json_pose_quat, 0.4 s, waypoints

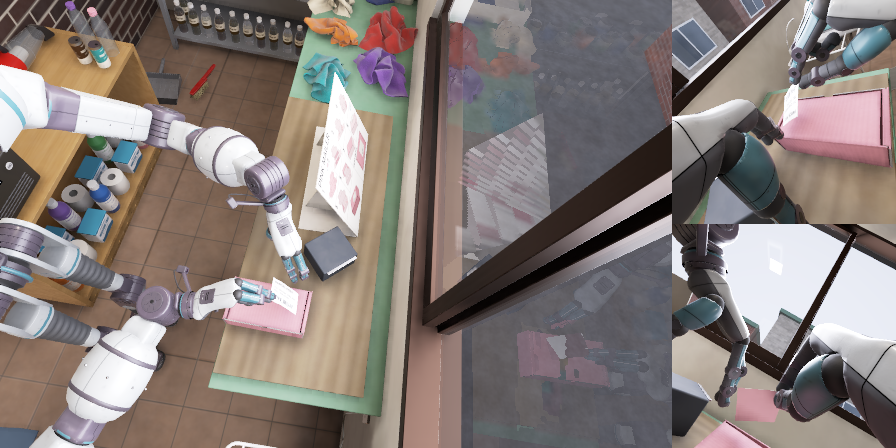R 621 35 996, 86 16 -49, 48 10 87, 0, tips 23 51 152, 25 66 154, 9 56 79. L 636 171 941, 3 -4 -100, -65 76 -5, 119, tips 22 14 152, 30 -127 154, 6 -130 155. Base. Camera 730 -200 1949, 3 44 -90, 98 16 11
{"right": {"position": [0.621, 0.035, 0.996], "rotation": [0.323, 0.549, 0.667, 0.387], "gripper": 0.000, "thumb": [0.023, 0.051, 0.152], "index": [0.025, 0.066, 0.154], "middle": [0.009, 0.056, 0.079]}, "left": {"position": [0.636, 0.171, 0.941], "rotation": [0.008, -0.345, 0.938, -0.024], "gripper": 0.119, "thumb": [0.022, 0.014, 0.152], "index": [0.030, -0.127, 0.154], "middle": [0.006, -0.130, 0.155]}, "base": [0.000, 0.000, 0.000]}

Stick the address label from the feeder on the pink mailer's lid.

{"right": {"position": [0.614, 0.027, 0.976], "rotation": [0.321, 0.543, 0.671, 0.390], "thumb": [0.025, 0.064, 0.147], "index": [0.027, 0.052, 0.149]}, "left": {"position": [0.633, 0.164, 0.939], "rotation": [0.017, -0.315, 0.947, -0.050], "index": [0.030, -0.130, 0.153], "middle": [0.006, -0.130, 0.154]}}
